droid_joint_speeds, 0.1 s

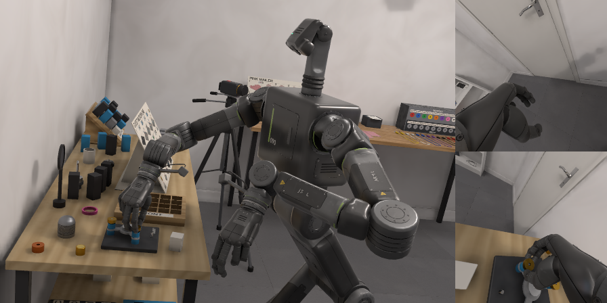R joints 54 31 -68 99 48 -60 20, 482 -37 67, 0 0 -100, 73 69 0, 18, tips 13 30 124, 24 62 125, 5 62 125, -10 41 56, -22 41 52. L joints 33 69 -46 137 32 -98 92, 359 322 133, 0 0 -100, -81 -59 0, 45, tips 15 -17 124, 24 -77 126, 7 -76 126, -10 -40 66, -22 -39 60. Torso joints 331. Base. Camera 832 1214 690, -42 -87 -27, -91 40 14

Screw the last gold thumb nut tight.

[-0.25, -0.40, 0.13, 0.19, -1.23, -1.18, 1.87, 0.97, 0.000, 0.000, 0.000, 0.000, 0.000, 0.000, 0.000, 0.000, 0.000, 0.000, 0.000, 0.000, 0.000, 0.000, 0.000, 0.00, 0.00, 0.00, 0.00, 0.00, 0.00, 0.00, 0.53, 0.000, 0.000, 0.000, 0.000, 0.000, 0.000, 0.000, 0.000, 0.000, 0.000, 0.000, 0.000, 0.000, 0.000, 0.000, 0.000, 0.000, 0.000, 0.00]
